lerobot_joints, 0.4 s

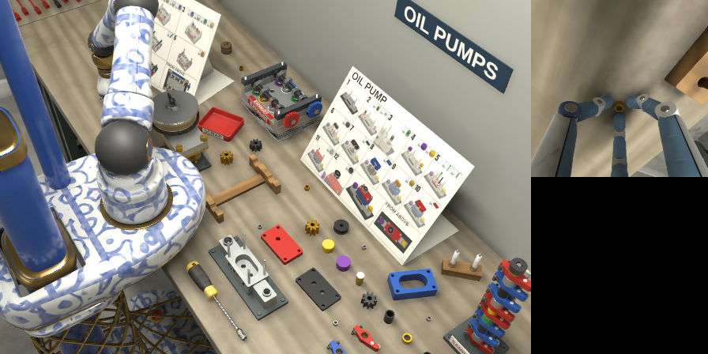R joints -53 62 30 89 -42 41 -79, 210 490 14, 0 -1 -100, -100 -2 0, 24, tips 0 -20 146, 17 10 146, -17 10 146. Torso joints 583. Base. Camera -187 -869 1236, 38 55 -74, 83 -56 1
{"j1.pos": -52.9, "j2.pos": 62.0, "j3.pos": 29.7, "j4.pos": 89.0, "j5.pos": -42.3, "j6.pos": 41.0, "j7.pos": -78.6, "grip.pos": 17, "thumb_x.pos": 0.0, "thumb_y.pos": -20.3, "thumb_z.pos": 146.3, "index_x.pos": 16.9, "index_y.pos": 10.0, "index_z.pos": 146.2, "middle_x.pos": -17.0, "middle_y.pos": 9.9, "middle_z.pos": 146.1, "t1.pos": 582.7, "forward.pos": 0.0, "left.pos": 0.0, "turn_left.pos": 0.0}

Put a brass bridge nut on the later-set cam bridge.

{"j1.pos": -52.9, "j2.pos": 61.9, "j3.pos": 29.8, "j4.pos": 88.9, "j5.pos": -42.3, "j6.pos": 41.2, "j7.pos": -78.8, "grip.pos": 10, "thumb_x.pos": 0.0, "thumb_y.pos": -15.6, "thumb_z.pos": 146.9, "index_x.pos": 13.0, "index_y.pos": 7.6, "index_z.pos": 146.5, "middle_x.pos": -13.6, "middle_y.pos": 8.1, "middle_z.pos": 146.3, "t1.pos": 582.4, "forward.pos": 0.0, "left.pos": -0.1, "turn_left.pos": 0.0}
